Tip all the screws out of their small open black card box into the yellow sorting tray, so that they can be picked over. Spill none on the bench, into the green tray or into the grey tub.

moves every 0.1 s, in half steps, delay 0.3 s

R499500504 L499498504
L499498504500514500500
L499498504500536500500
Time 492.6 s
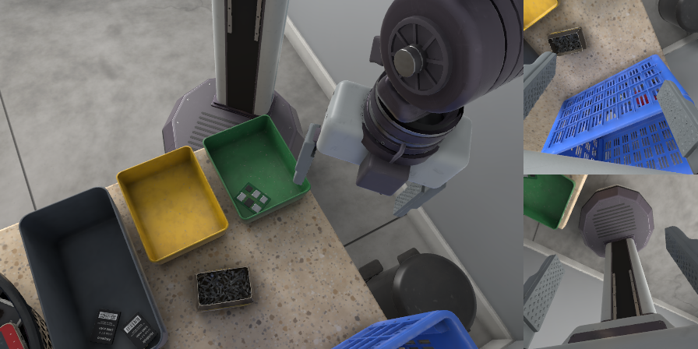C566 R464599370500600500405500530104e406511386 L531601290500600500595500470104e565521340

L498498502500568500500
L498498502500596500500
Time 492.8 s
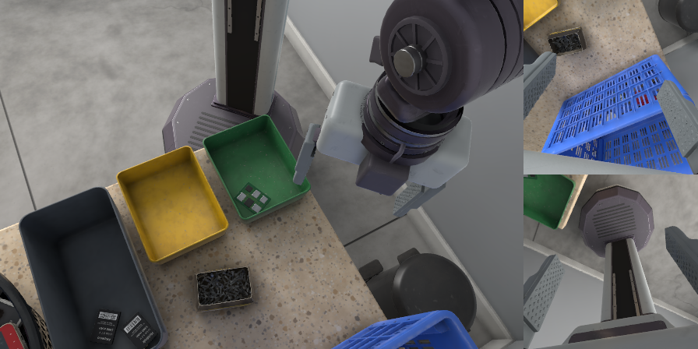C566 R464599370500600500405500530104e406511386 L531601290500600500595500470104e565521340

L497498504498614500500e486482510
L499498504498620500500
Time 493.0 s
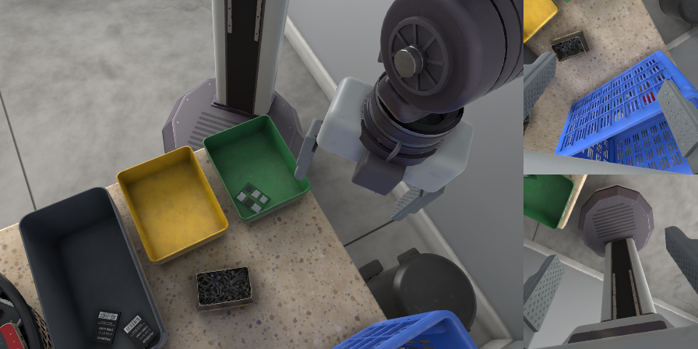C566 R464599370500600500405500530104e406511386 L531601290500600500590500456104e565521340

R497498504 L499498504500624500500e491492505
L499498504500620500500e495504495
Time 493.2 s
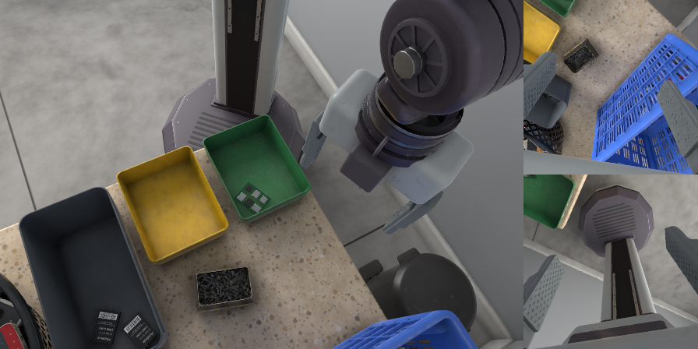C566 R464599370500600500405500530104e406511386 L531601290500600500570500428104e565520341

L497498504500622500500
L500498502500622500500e496502497
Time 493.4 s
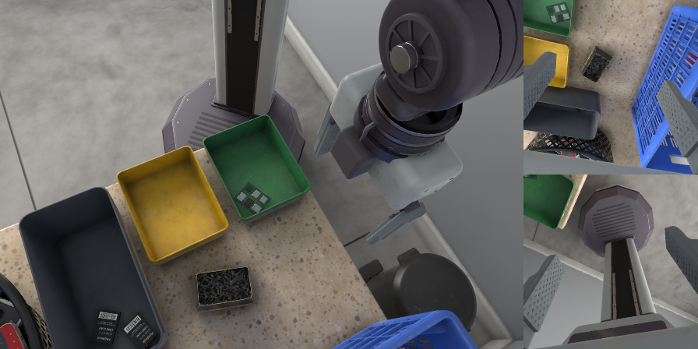C566 R464599370500600500405500530104e406511386 L531601290500600500535500406104e564518342

L500498502500624500500
L499498504500622500500e497504495
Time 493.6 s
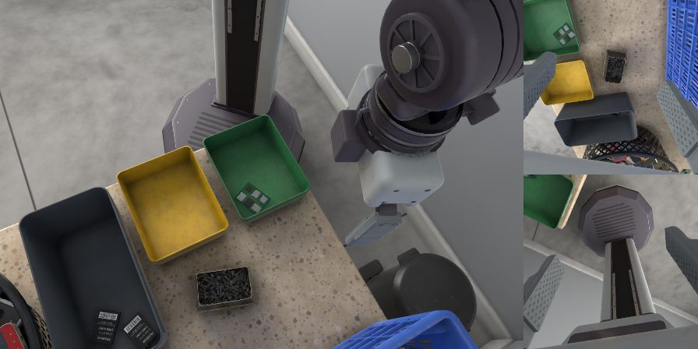C566 R464599370500600500405500530104e405511386 L531601290500600500495500400104e564518342

L499498504500622500500
L499498504500622500500e497506495
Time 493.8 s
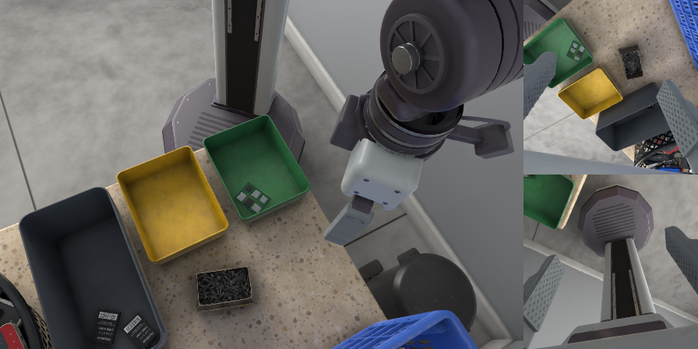C566 R464599370500600500405500530104e405511386 L531601290500600500455500411104e564517343

L497498504500620500500
L497498504500620502500e499508494
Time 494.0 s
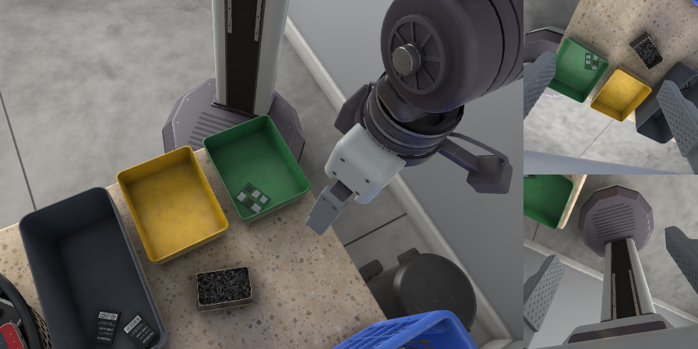C566 R464599370500600500405500530104e405511386 L531601290500600500423500436104e563517343

L499498504500614500500
L500498502498600500500
